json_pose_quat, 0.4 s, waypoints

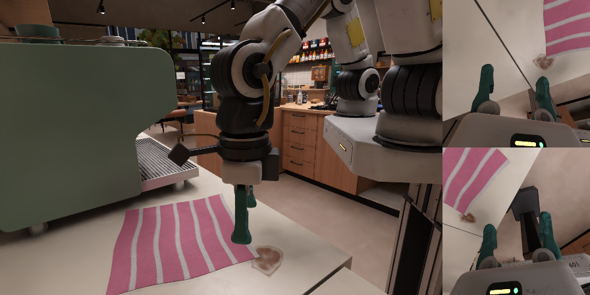R 401 30 222, 0 0 -100, 0 -100 0, 72. L 370 418 179, 0 0 -100, 0 -100 0, 72. Camera 333 706 364, 22 -94 -28, -98 -21 -5
{"right": {"position": [0.401, 0.030, 0.222], "rotation": [0.001, 1.000, 0.000, 0.000], "gripper": 0.072}, "left": {"position": [0.370, 0.418, 0.179], "rotation": [0.000, 1.000, 0.000, -0.001], "gripper": 0.072}}

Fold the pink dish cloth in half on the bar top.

{"right": {"position": [0.402, 0.033, 0.217], "rotation": [0.000, 1.000, 0.005, 0.004], "gripper": 0.036}, "left": {"position": [0.377, 0.415, 0.176], "rotation": [0.000, 1.000, 0.005, 0.003], "gripper": 0.036}}
